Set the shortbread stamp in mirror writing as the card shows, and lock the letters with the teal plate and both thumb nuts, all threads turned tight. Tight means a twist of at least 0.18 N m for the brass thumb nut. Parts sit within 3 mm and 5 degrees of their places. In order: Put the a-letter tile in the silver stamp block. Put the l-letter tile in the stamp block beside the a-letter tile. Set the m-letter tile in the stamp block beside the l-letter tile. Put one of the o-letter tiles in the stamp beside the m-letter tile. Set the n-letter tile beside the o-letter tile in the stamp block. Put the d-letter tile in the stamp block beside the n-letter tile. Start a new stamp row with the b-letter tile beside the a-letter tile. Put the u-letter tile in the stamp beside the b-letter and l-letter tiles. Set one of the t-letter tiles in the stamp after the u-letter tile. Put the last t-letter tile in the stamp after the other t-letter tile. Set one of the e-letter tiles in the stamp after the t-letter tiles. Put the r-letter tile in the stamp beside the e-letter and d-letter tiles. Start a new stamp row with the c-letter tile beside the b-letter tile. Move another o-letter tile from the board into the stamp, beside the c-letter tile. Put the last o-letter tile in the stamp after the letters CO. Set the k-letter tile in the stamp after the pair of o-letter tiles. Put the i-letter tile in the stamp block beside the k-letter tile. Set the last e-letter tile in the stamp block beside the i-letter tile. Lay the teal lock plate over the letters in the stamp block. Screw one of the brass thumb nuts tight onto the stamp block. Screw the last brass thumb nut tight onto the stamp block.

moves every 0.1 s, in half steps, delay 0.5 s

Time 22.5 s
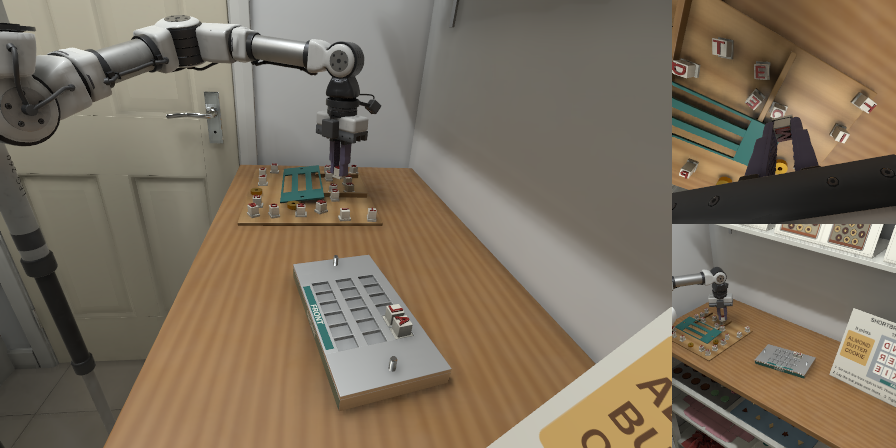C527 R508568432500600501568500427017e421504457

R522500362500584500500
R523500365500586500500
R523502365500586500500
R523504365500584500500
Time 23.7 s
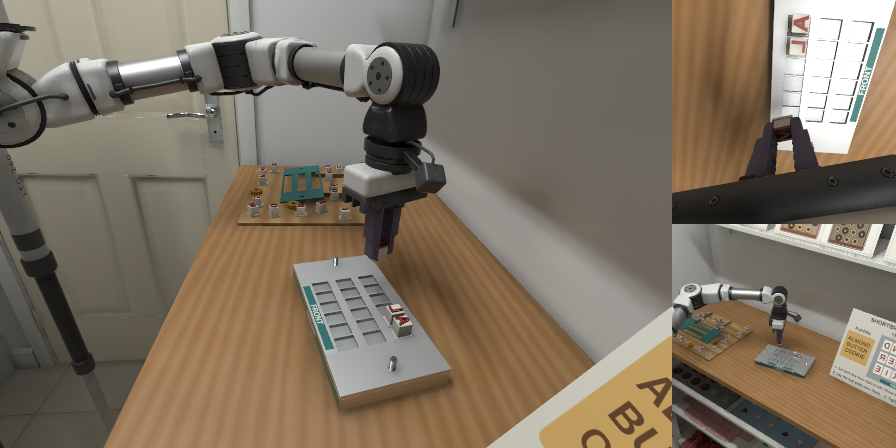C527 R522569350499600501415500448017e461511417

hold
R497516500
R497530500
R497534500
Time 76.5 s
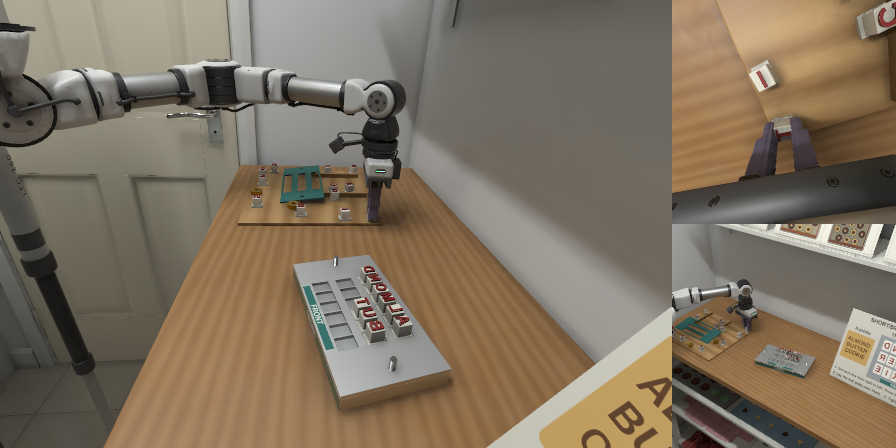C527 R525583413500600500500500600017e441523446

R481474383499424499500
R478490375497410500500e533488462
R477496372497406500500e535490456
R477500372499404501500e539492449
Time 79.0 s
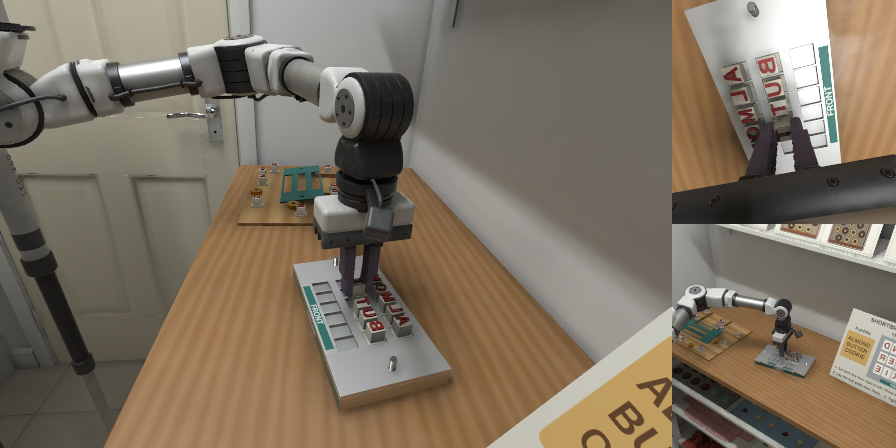C527 R513577340500600501405500470017e462512415

hold
hold
R500504500500500500510
R500504500500500500509
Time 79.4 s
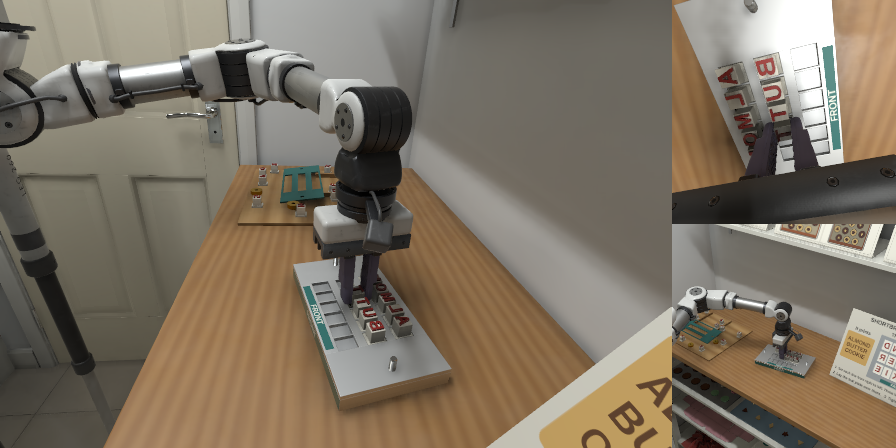C527 R513579340500600501405500469017e463514415

hold
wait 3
R500484500
R500460500
R499448524500502500500
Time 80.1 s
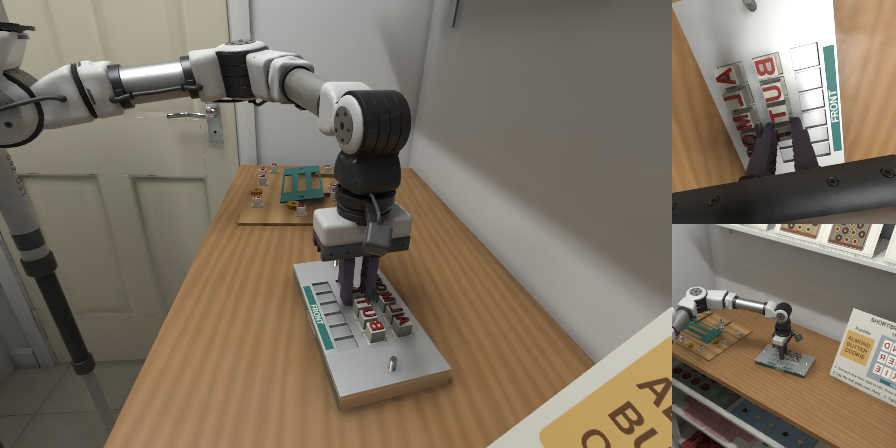C527 R513580340500600501405500469017e463514415

R495454567500504500497
R492468608500508500500
R490482628501512501500
R490494633500516503500
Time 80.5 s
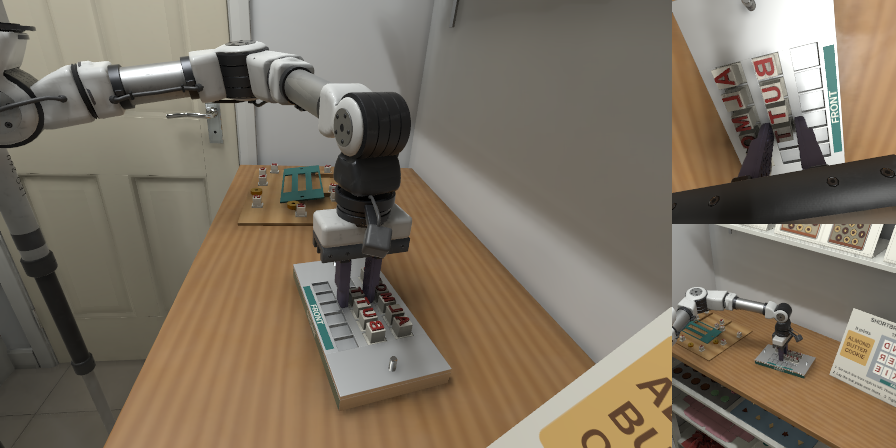C527 R513580340500600501405500469026e463514415

R490498633501518501500
R490500636500518500500
R490500633500518500500
R490500633501518501500
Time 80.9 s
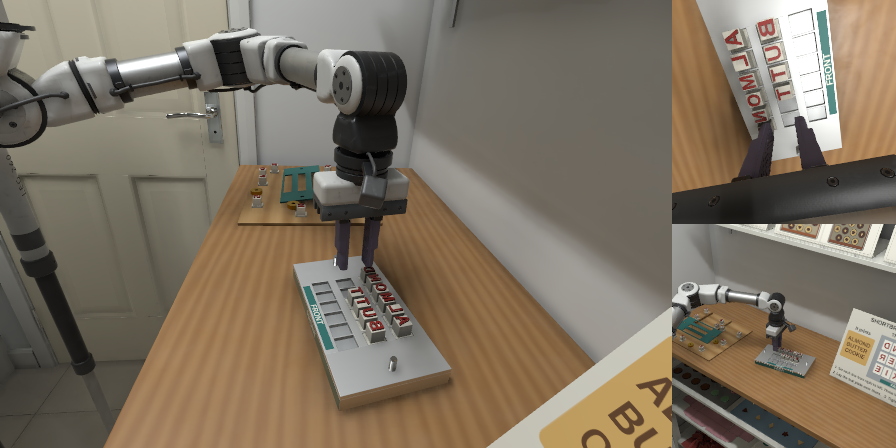C527 R512571352501600501404501472026e457509424

R490500633501520501500
R490502633500520500500
R490504633500520500500
R490504633501518501500
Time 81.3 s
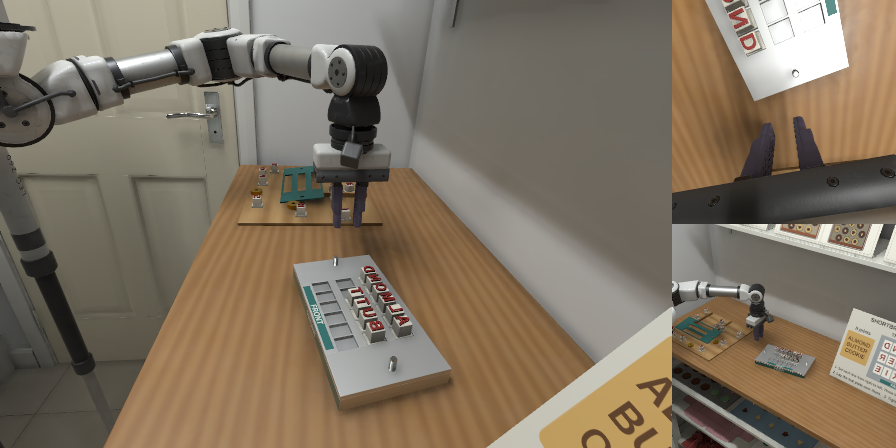C527 R510570379500600501401500484023e444509441

R490506633501518501500
R490512628500518500500
R491518615500518500500
R494520591500514500500
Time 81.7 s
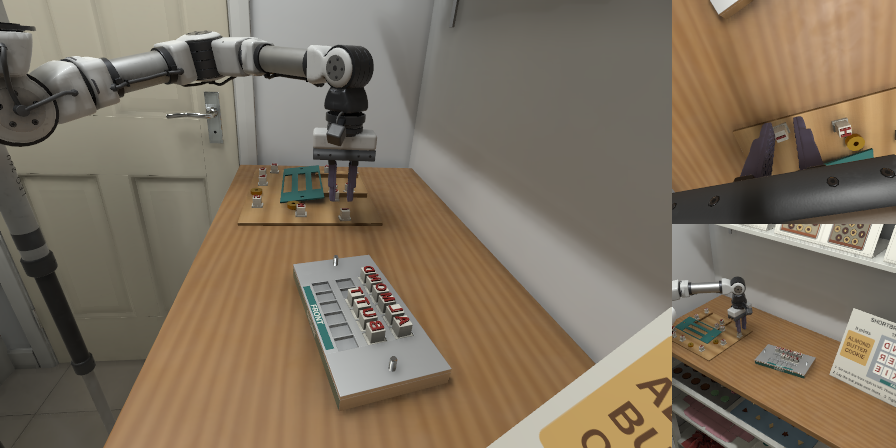C527 R508570406500600500400500497023e430511453

R496520562501510501500
R498514534
R499506516
R499502504501500499500
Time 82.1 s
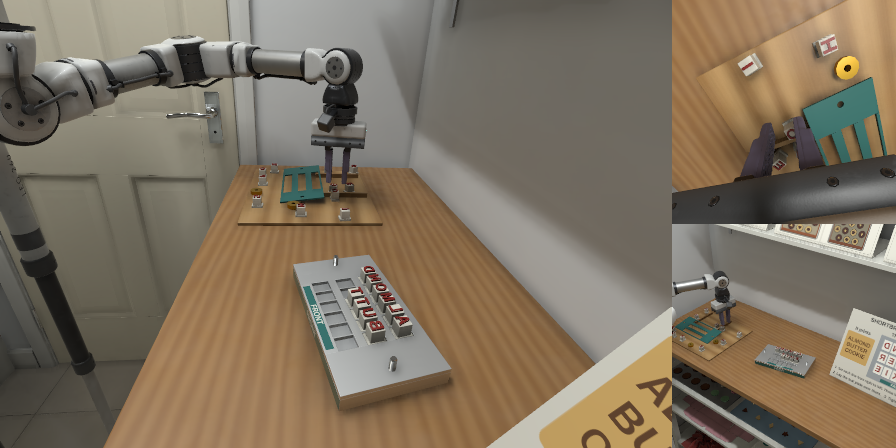C527 R505571433500600500401500510023e419514460

hold
hold
R501514499500498500500
R501528499
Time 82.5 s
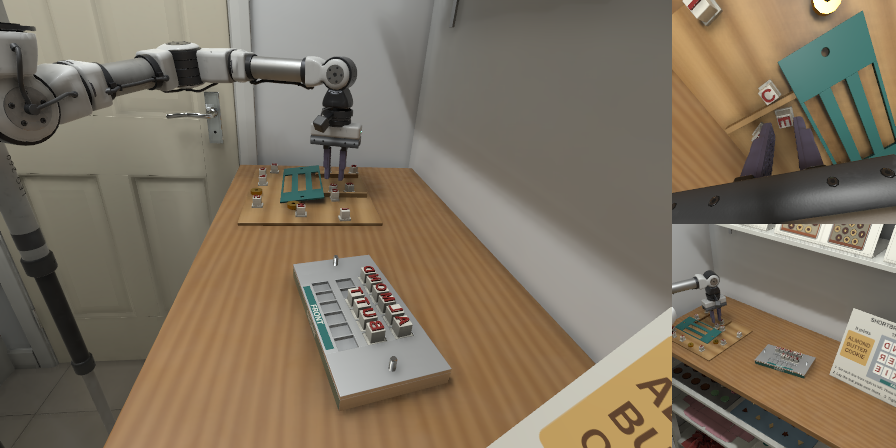C527 R504575447499600500402500518023e415516462

R501534499
R501530499
R500520500
R500512500500500500477
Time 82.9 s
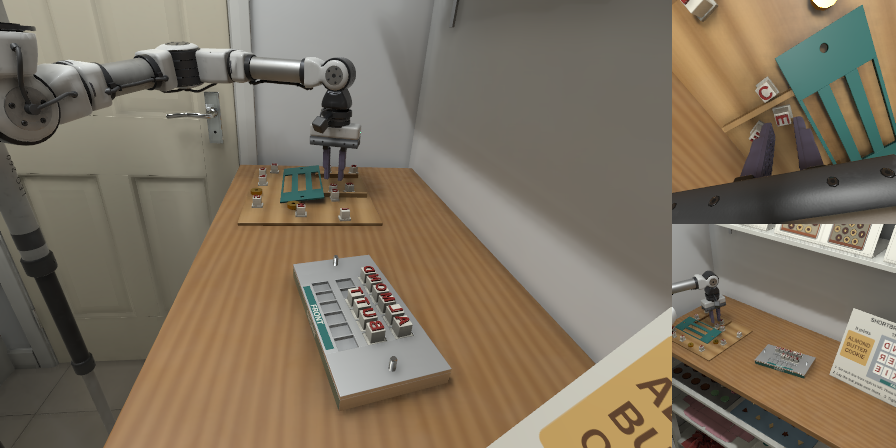C527 R504575447500600500402500518023e415516463

hold
hold
hold
hold
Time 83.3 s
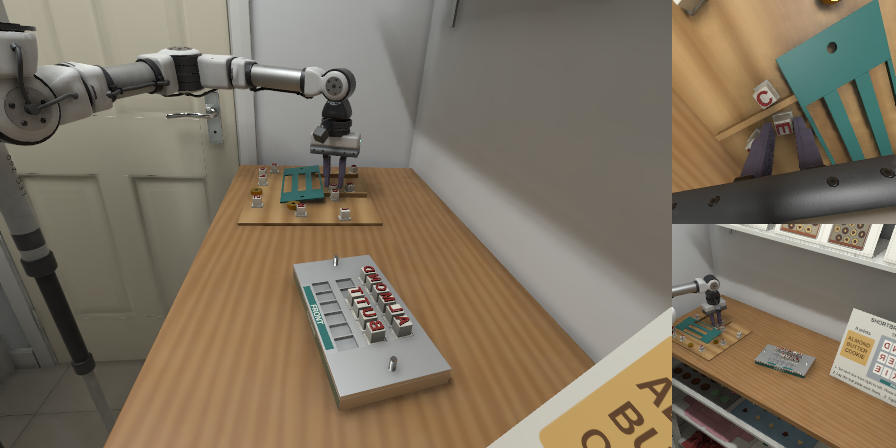C527 R504581447500600500401500517023e415519463

hold
R500496500
R500476500
R500452494
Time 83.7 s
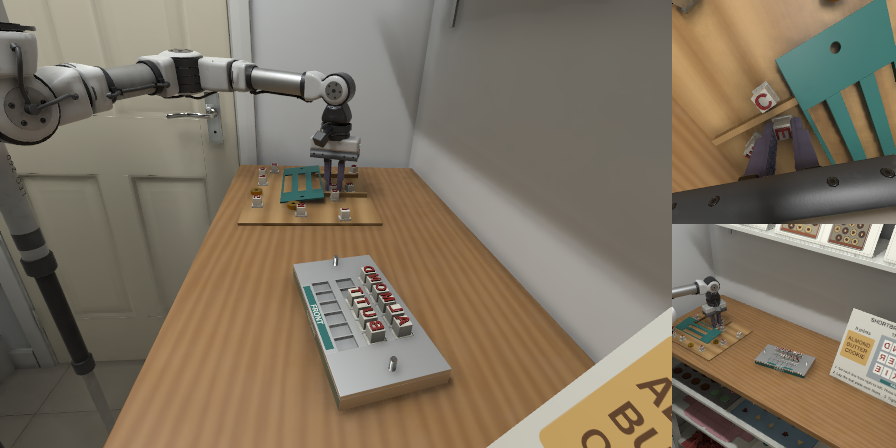C527 R504583447500600500401500517017e415520463

R502436469500498500500
R504436435500494500500
R505454401500490500500
R507474378500488500500
R507490370500484500500
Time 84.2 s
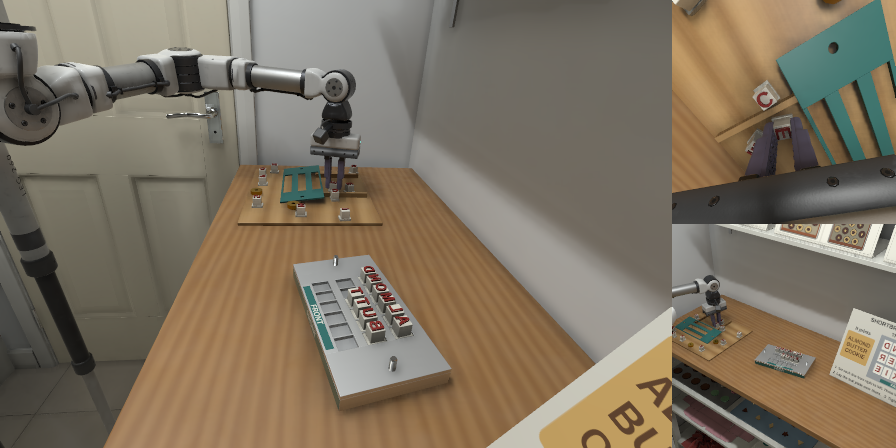C527 R504580447500600500401500517017e415519463

R508496368499482501500
R507498370497482500500
R509500371499482499500
R507500370500480500500e565500451
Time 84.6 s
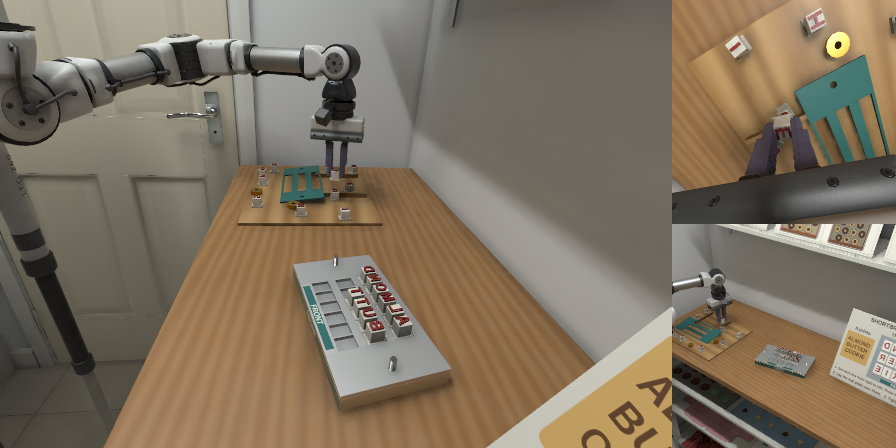C527 R505569432500600500401500512017e418512460

R507500370500480500500e565496446
R507502370500482500500e565496440
R507502370499482499500
R507506370497482500500
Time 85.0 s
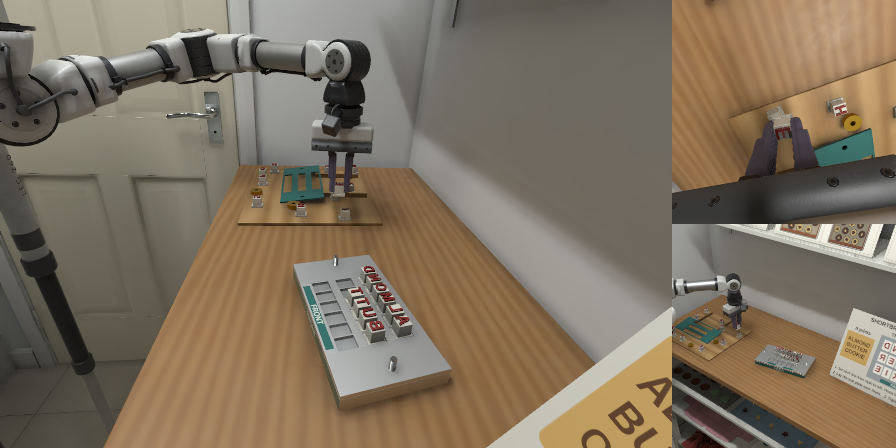C527 R507568406500600500400500500017e429510454

R507508372499482499500
R508510384500482500500
R507514399500484500500
R505516428499488499500
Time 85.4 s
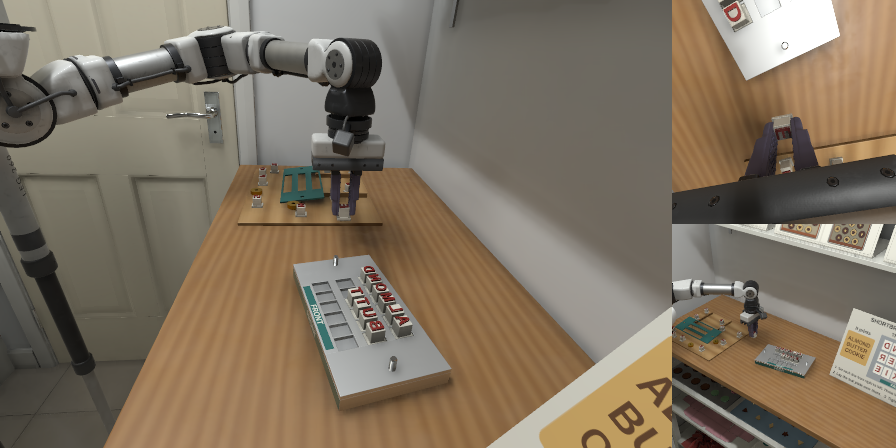C527 R509568380500600501401500487017e442508443

R503516453499494499500
R502508477
hold
hold
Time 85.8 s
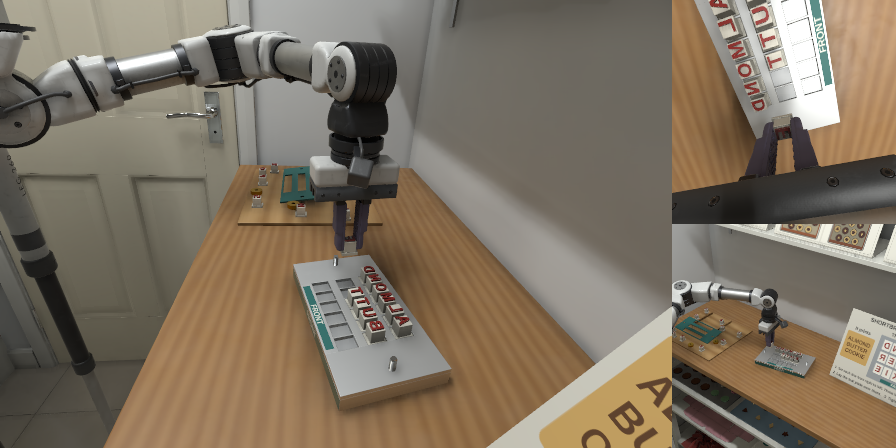C527 R510570355499600501404500474017e454508428

hold
R500516500
R500530500
R500534500
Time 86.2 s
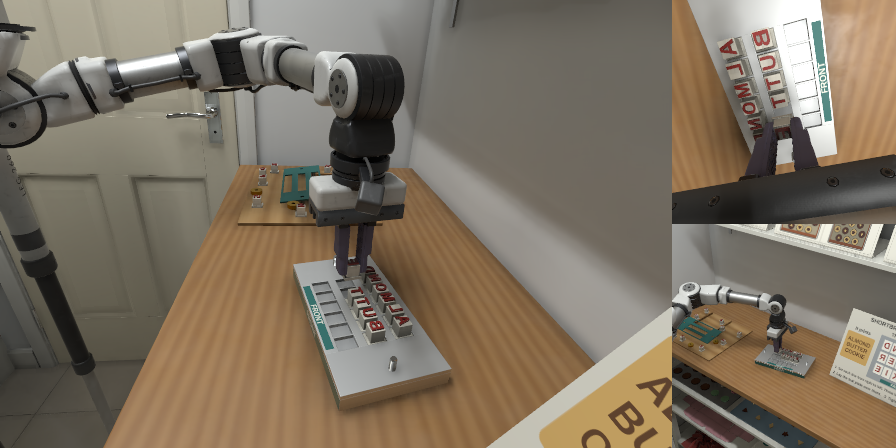C527 R511572346500600501405500470017e459509420

R501526499
R500518500
R500512500500498500500
R500510500
R500510500
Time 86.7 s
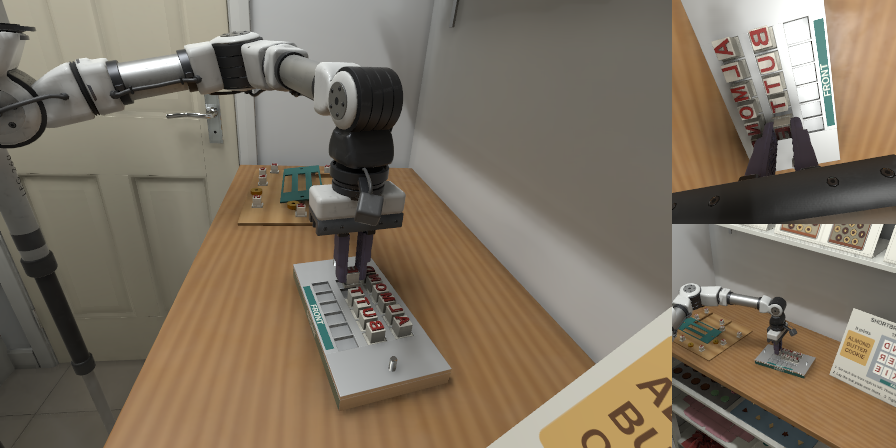C527 R511576346500600500405500470017e459511420

R500508500
hold
hold
R500504500500500500510
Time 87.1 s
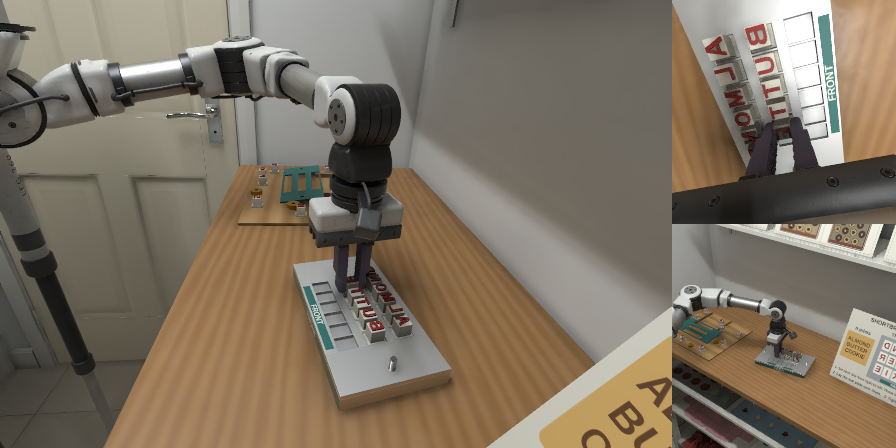C527 R511579346500600500405500469017e460513420

R500504500500500500509
hold
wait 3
R500492500
R500482500
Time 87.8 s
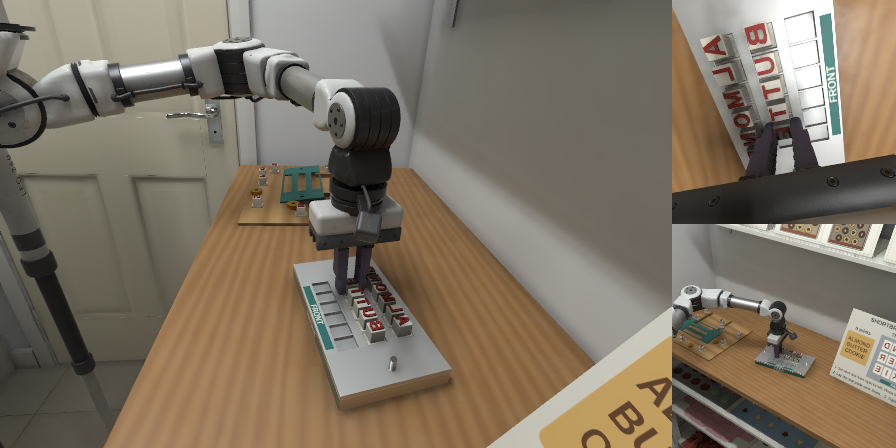C527 R511580346500600500405500469017e460513420

R500472500
R500468500500500500497
R500474500500500500497
R500486500500500500497
R500496500501500501497
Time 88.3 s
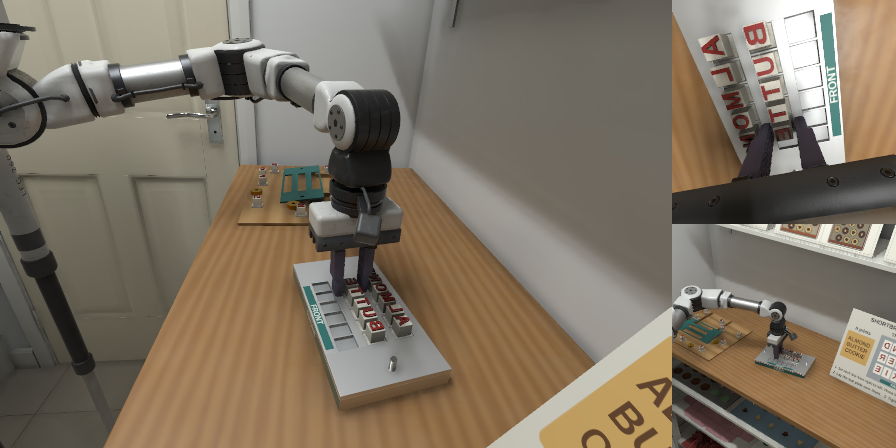C527 R511580346500600500405500469026e460513420

hold
hold
hold
hold
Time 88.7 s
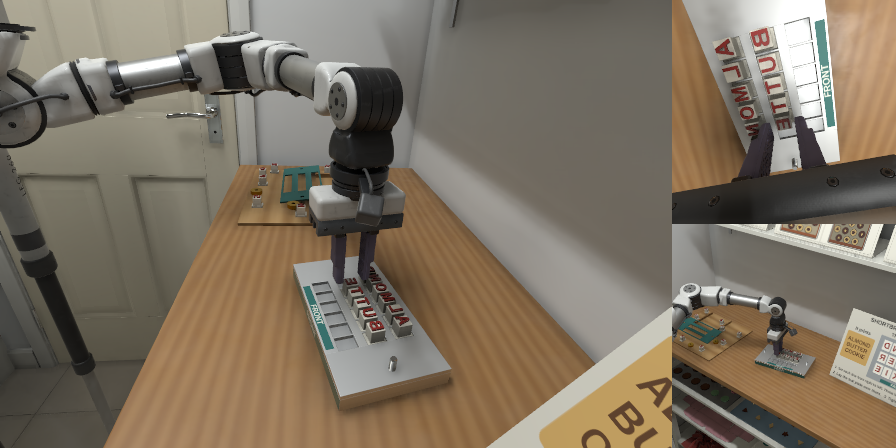C527 R511575346500600500405500469026e459510420

R500500503
R503500511500502500500
R507500528
R510500551500502500500
R512500575500504500500e472490545
R513500594500506500500e464486554
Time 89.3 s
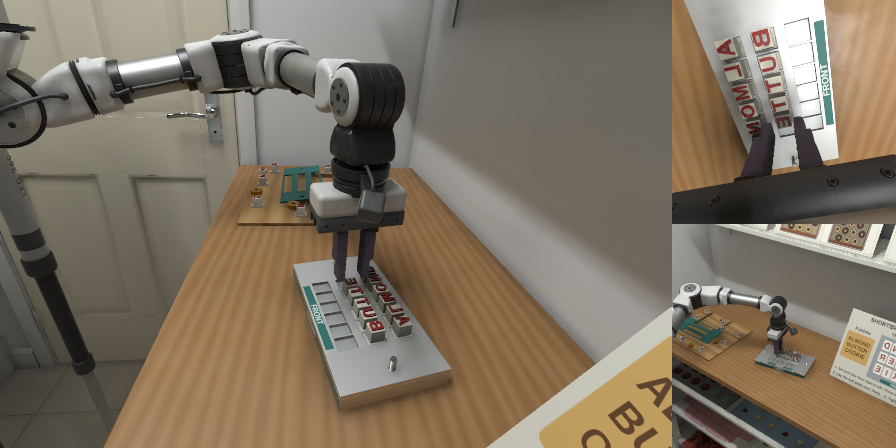C527 R511574346499600501405500469023e460510419

R512500613500506500500e454486564
R508502631500506500500e444486571
R502502650500508500500e435486576
R491502662500508500500e423482576
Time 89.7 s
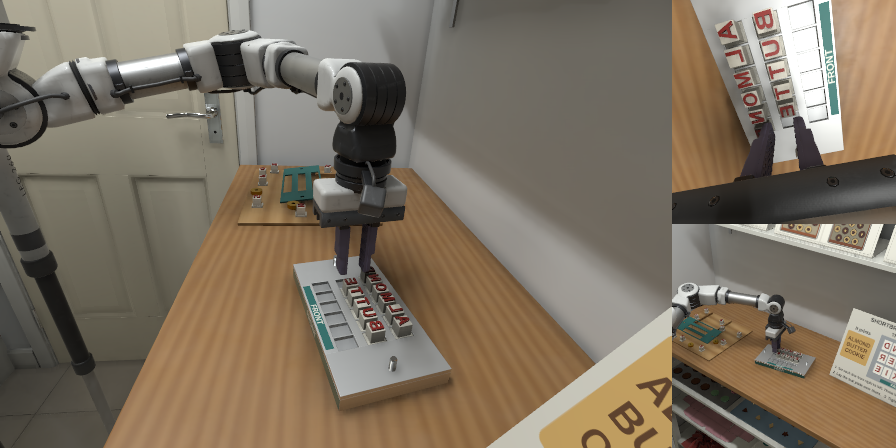C527 R512574351499600501405500470023e458510423

R480502670500508500500e413482575
R468502678500508500500e405482572
R454502681500510500500e400480565
R441502677501510501500e393478559
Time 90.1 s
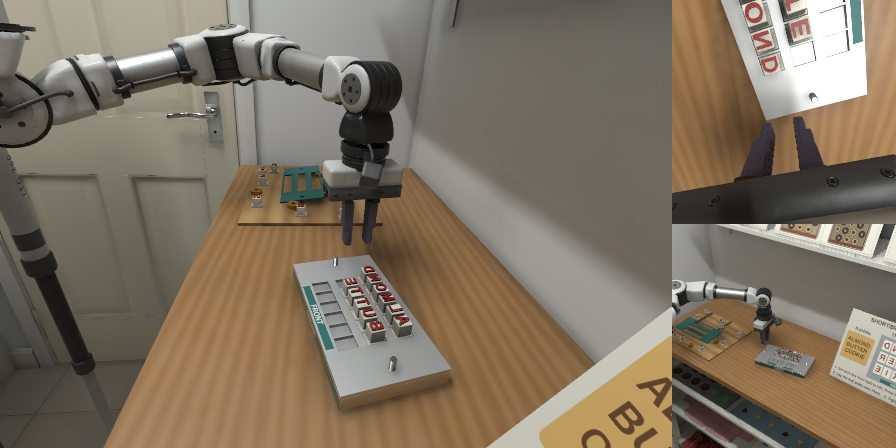C527 R514574373500600500403500474023e449507435

R429502672501508501500e390480550
R419502663500508500500e387482542
R410502651500508500500e388482532
R404502638501508501500e395482522
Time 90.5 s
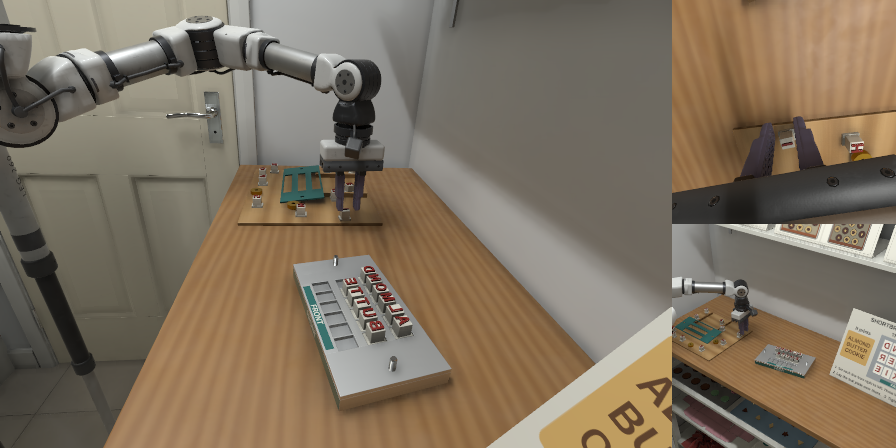C527 R511575407500600500402500480023e432504450

R405502622501506501500e404482514
R410502605501506501500e413484508
R415502588e422488504
R425502572500504500500e432490499
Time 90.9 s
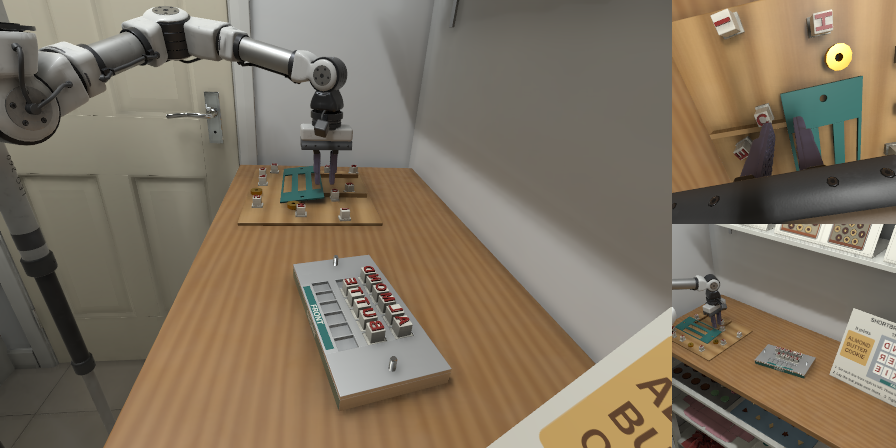C527 R496575442500600500401500486023e409500461

R437500556e446490496
R452500540500502500500e462492497
R470500524
R486500512
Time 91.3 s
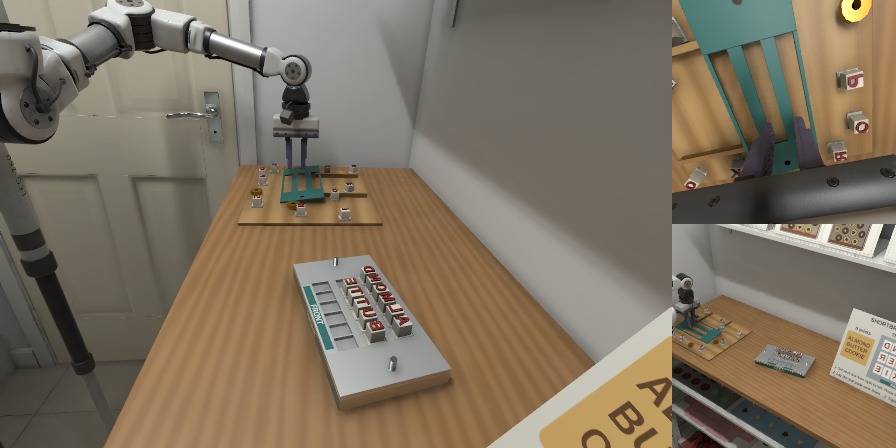C527 R477575467500600500400500491023e389497464

hold
hold
R500502500
R499514499500502500500e499520507
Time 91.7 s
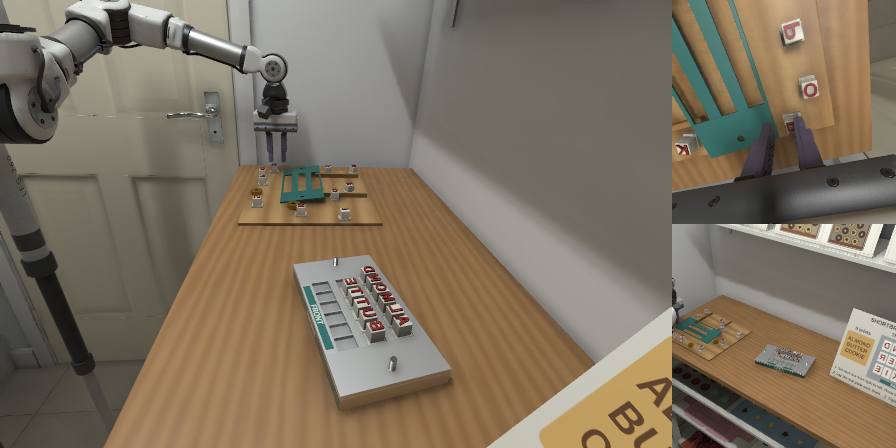C527 R464575479501600500400501493023e377495464

R500528497e496538513
R500532497e496538513
R500528500
R500518500
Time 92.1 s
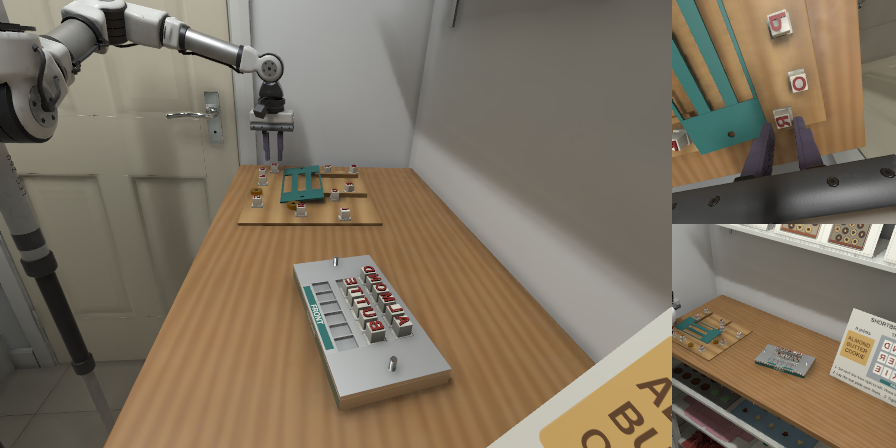C527 R462575481500600500400500494023e375495464

R500512500500500500477
hold
hold
hold
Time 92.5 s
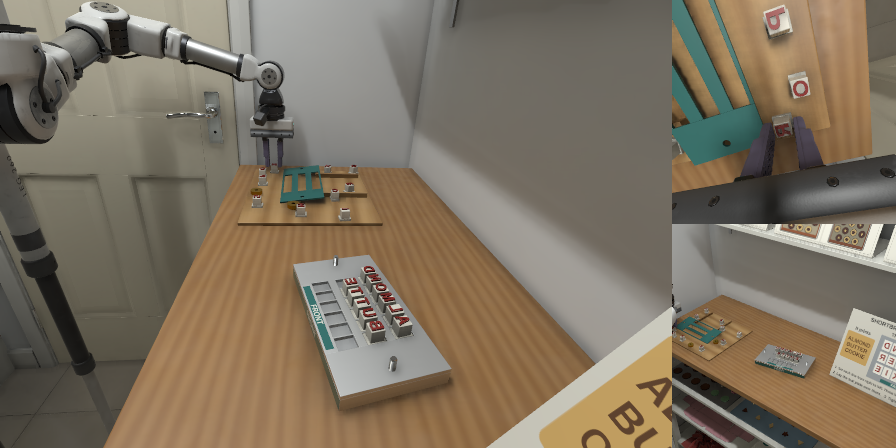C527 R462580480500600500400500495023e375500465

hold
hold
R500496500
R500472500
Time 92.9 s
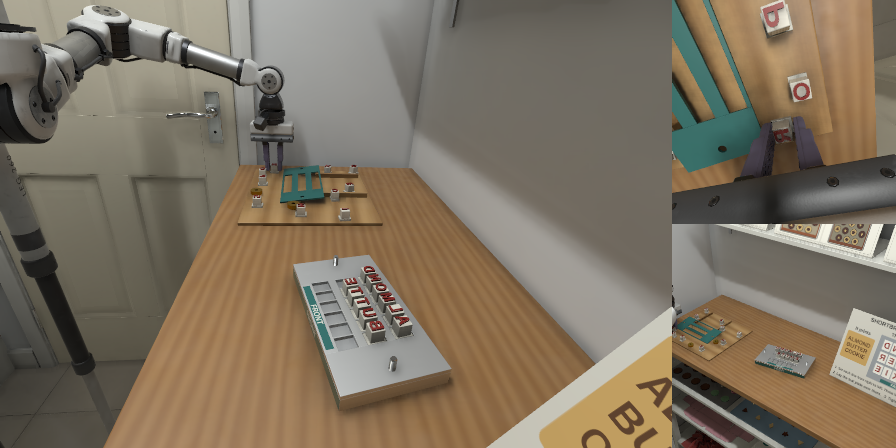C527 R462583480500600500400500494023e375502466

R503448494
R513434463e501486496
R526438426e511498500
R538458393501496501500e527514506
R544478377500494500500e543508504
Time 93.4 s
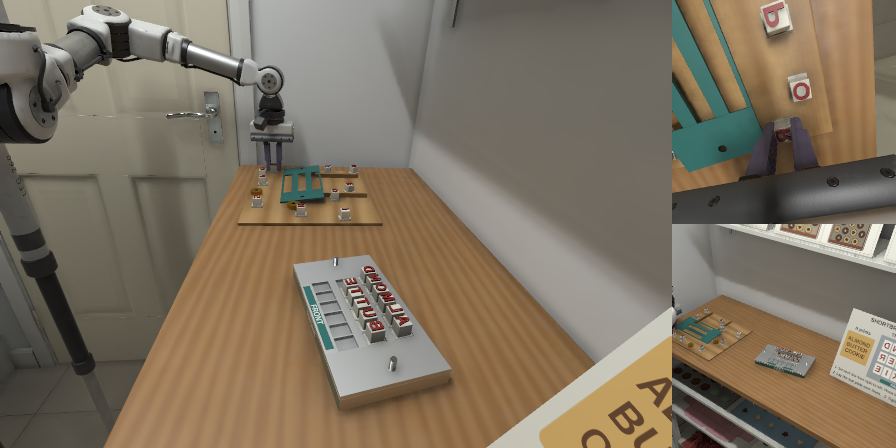C527 R462582480500600500400500494017e375502466

R547492368499492501500
R547496368499492501500
R548498367499492499500e576516498
R547500368499492499500e581522496
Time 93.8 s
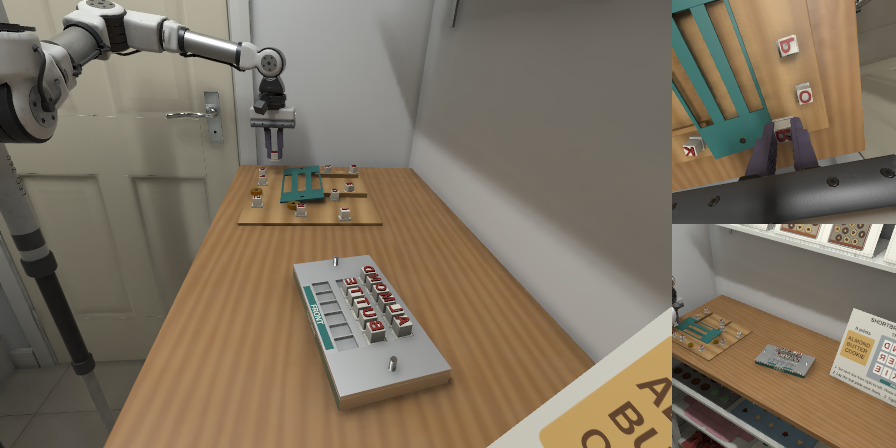C527 R464571473501600500400501494017e375499465

R547502371499492499500
R548500370500492500500
R548500367500492500500
R548500367499492499500
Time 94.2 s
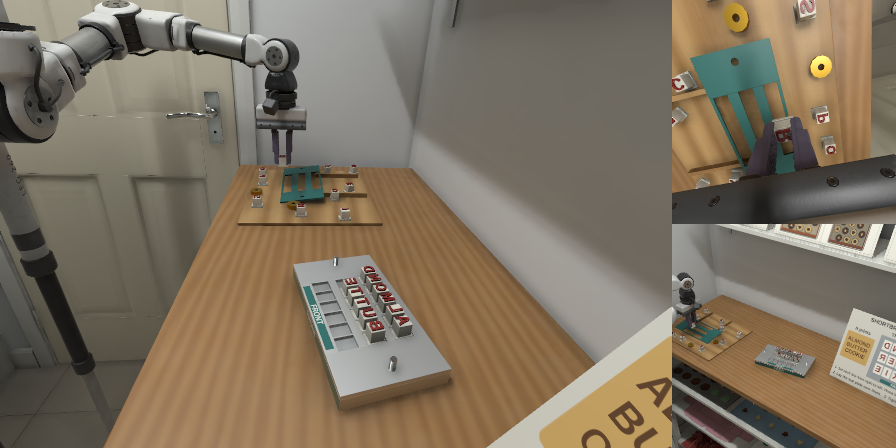C527 R474568448499600501401499489017e386498465

R547500368499492499500
R545500370499492499500
R547500368499492499500e604522441
R547502368499492499500e603530434
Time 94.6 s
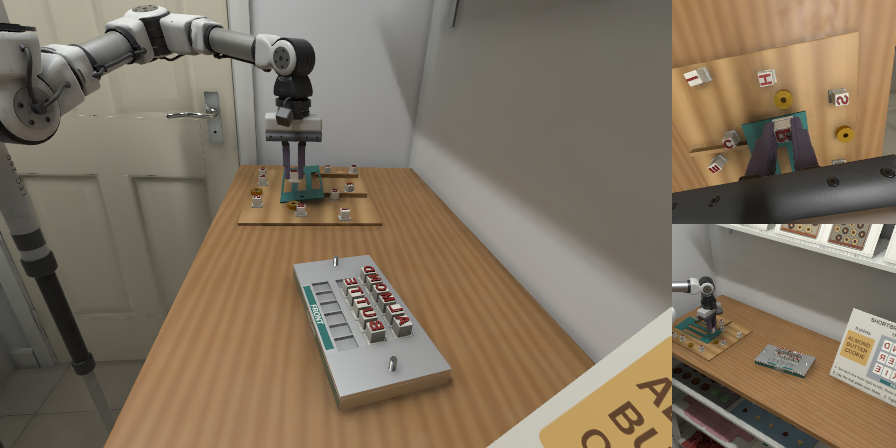C527 R484568422500600501401500484017e404500462

R547504368500492500500e599524423
R545506373500494500500
R543510381499494499500
R538514395499494499500
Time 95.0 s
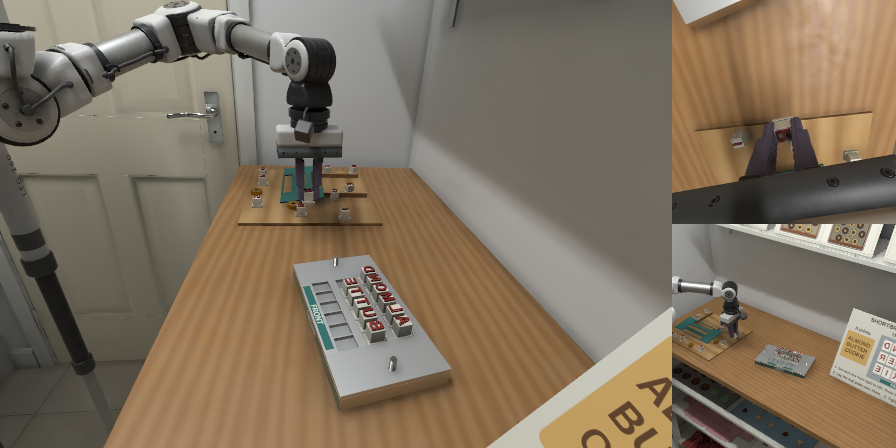C527 R493568395500600501402500478017e425498452

R529518423
R518516448
R508510477
R503504494
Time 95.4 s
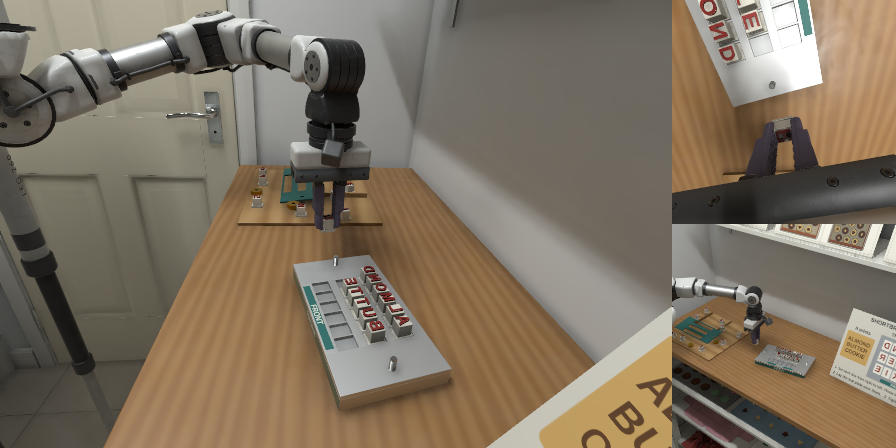C527 R503569368499600501404499473017e446503437

hold
R500500500
hold
R500508500500498500500
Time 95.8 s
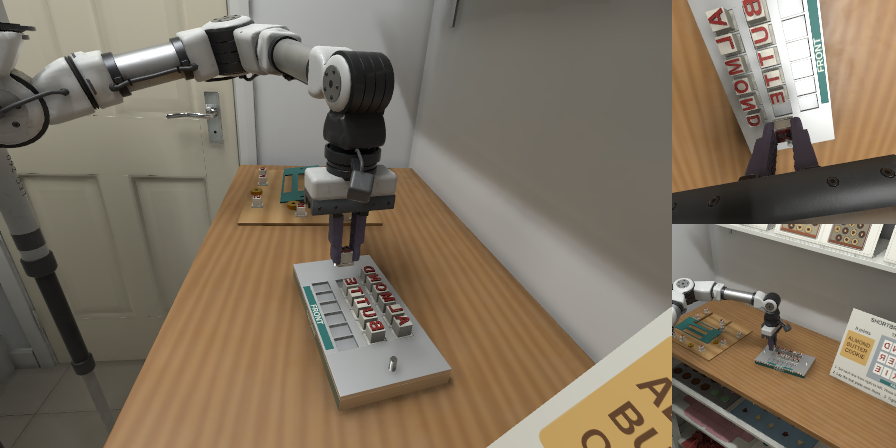C527 R509572352499600501405500470017e456505424

R503522500
R501530499
R501528499
R500522500
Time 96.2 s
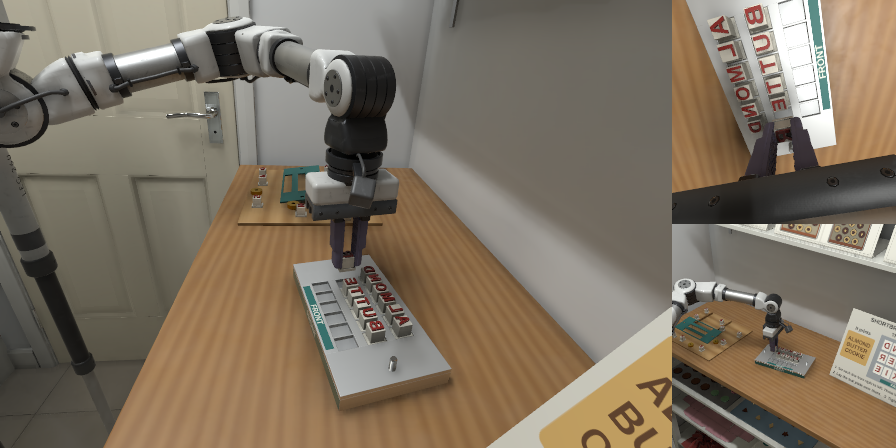C527 R510572351500600500405500470017e456505423

R499514501
R500510500
R500510500
R500510500
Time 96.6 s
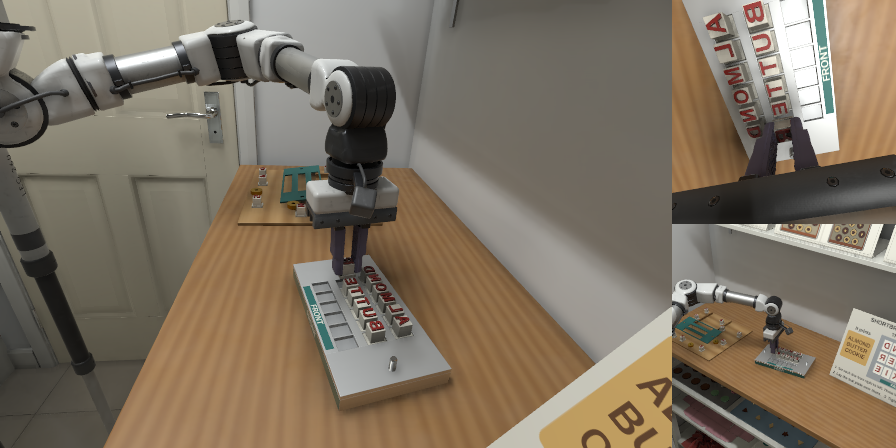C527 R510576350500600500405500469017e457507423

R500506500
hold
hold
R500504500500500500510
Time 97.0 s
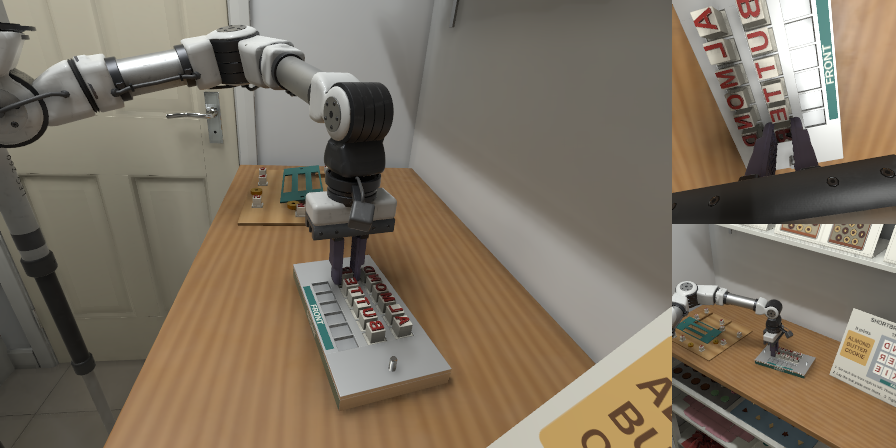C527 R510579351500600500405500469017e457509423

R500504500500500500509
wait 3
R500500500
R500488500
R500464500
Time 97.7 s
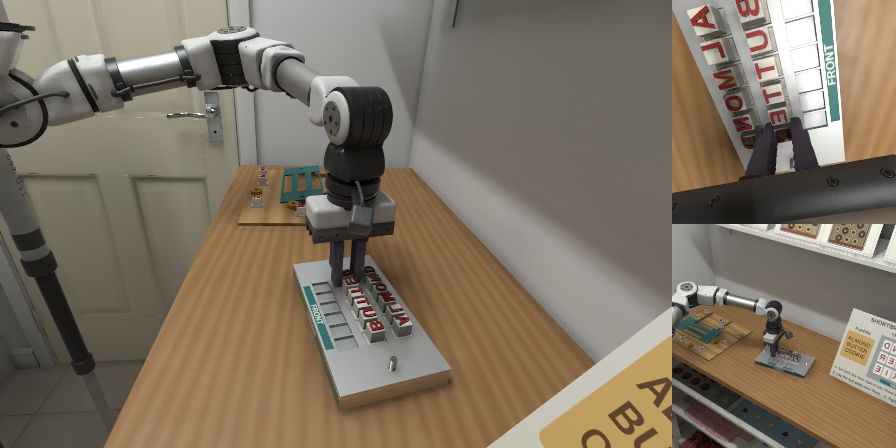C527 R510580351500600500405500469017e457509423

R499450521500496500500
R498450558500488500500
R496466595500474500500
R495480616500458500500
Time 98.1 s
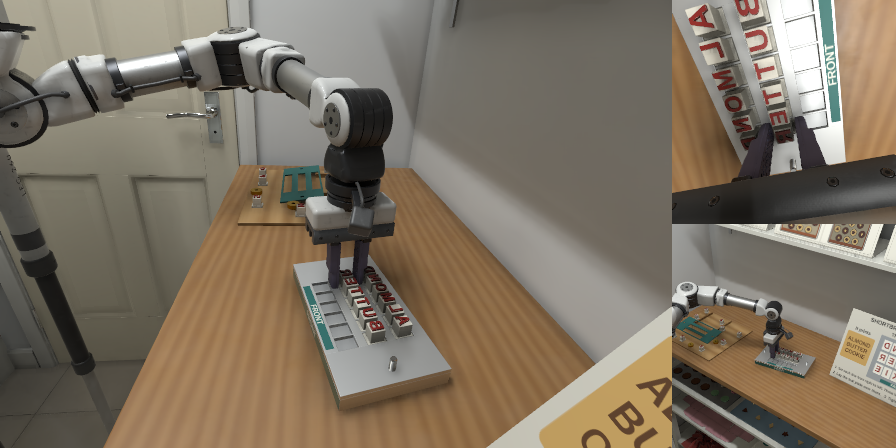C527 R510581351500600500405500469026e458509423

R493494625500444500500
R494498626500438500500
R494498626500436500500
R496500627500434500500
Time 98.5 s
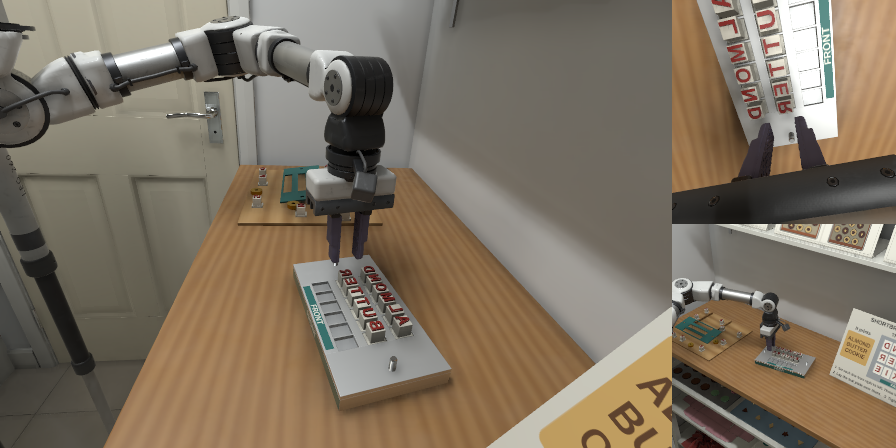C527 R509572358500600500407500464026e454505426

R494502626500434500500
R494504626500434500500
R494504626500436500500
R494508626500436500500
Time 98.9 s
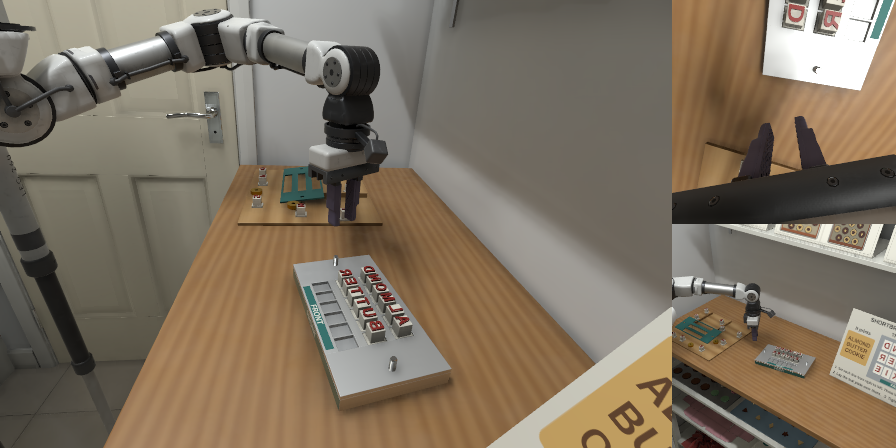C527 R508570383500600500427500431026e442502441

R495512619500436500500
R496516603500440500500
R497518579500450500500
R498518555500466500500
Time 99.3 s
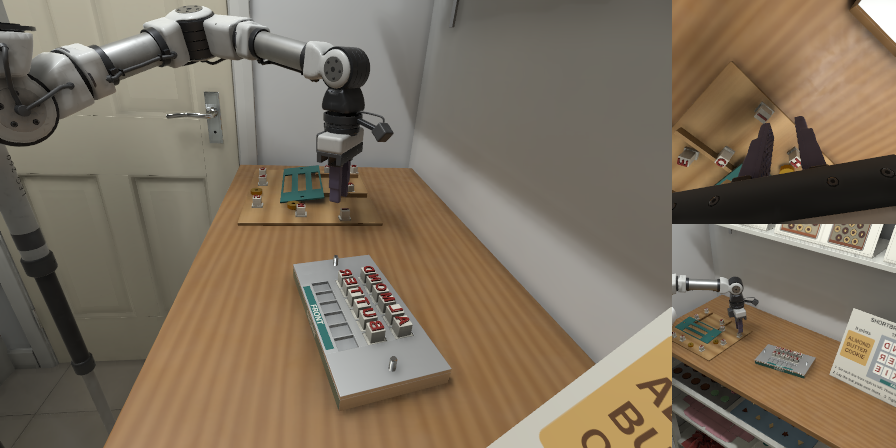C527 R507570408500600500466500406026e429500451

R500514533500482500500
R499508516
R500502503503498500500
hold
